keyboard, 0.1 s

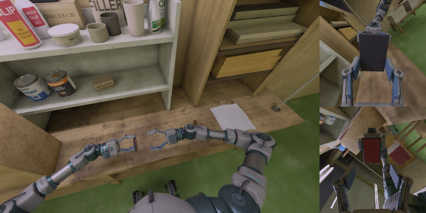R -47 609 255, -97 0 -25, 18 71 -68, 76. L -136 633 260, 97 -1 24, 18 70 -69, 54. Base. Head -14 51. Camera 778, 0 78 62, 100 0 0

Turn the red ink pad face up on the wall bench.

R> a11 r1 s3 k1 L> x9
